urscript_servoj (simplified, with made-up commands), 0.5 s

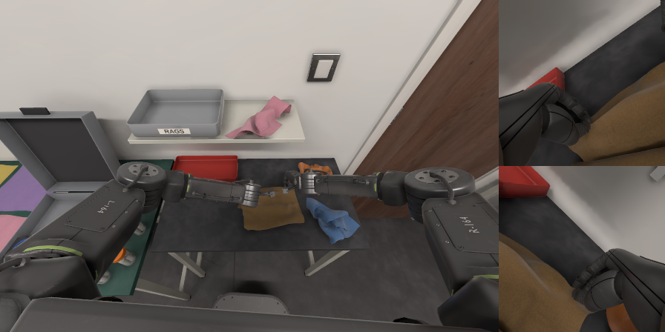R joints 70 31 -117 79 25 -30 87, 567 -134 33, 1 7 -100, 98 21 2, 0, tips 13 37 103, 18 47 105, 3 45 104, -10 41 102, -23 43 92. L joints 63 15 -110 81 23 -67 113, 524 26 33, 3 -6 -100, -96 -27 -2, 0, tips 13 -40 101, 18 -47 105, 3 -47 104, -11 -44 102, -23 -44 92. Torso joints 843. Base. Camera 131 4 707, 63 4 -78, 6 -100 0
right: servoj([1.2189, 0.5476, -2.0356, 1.3791, 0.4291, -0.5292, 1.5216])
right: rq_move(255)
right: set_thumb([0.013, 0.037, 0.103])
right: set_index([0.018, 0.047, 0.105])
right: set_middle([0.003, 0.045, 0.104])
right: set_ring([-0.010, 0.041, 0.102])
right: set_little([-0.023, 0.043, 0.092])
left: servoj([1.0974, 0.2580, -1.9116, 1.4108, 0.3986, -1.1656, 1.9781])
left: rq_move(255)
left: set_thumb([0.013, -0.040, 0.101])
left: set_index([0.018, -0.047, 0.105])
left: set_middle([0.003, -0.047, 0.104])
left: set_ring([-0.011, -0.044, 0.102])
left: set_little([-0.023, -0.044, 0.092])
set_torso([0.843])
set_base([0.000, 0.000, 0.0000])

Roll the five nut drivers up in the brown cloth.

right: servoj([1.2368, 0.5972, -2.0173, 1.4666, 0.4051, -0.5651, 1.5311])
right: set_thumb([0.014, 0.049, 0.098])
right: set_index([0.017, 0.037, 0.101])
right: set_middle([0.003, 0.042, 0.103])
left: servoj([1.1104, 0.2791, -1.9094, 1.4744, 0.3841, -1.2046, 1.9909])
left: set_thumb([0.015, -0.048, 0.097])
left: set_index([0.017, -0.039, 0.102])
left: set_middle([0.003, -0.044, 0.103])
left: set_ring([-0.011, -0.043, 0.102])
left: set_little([-0.023, -0.045, 0.092])
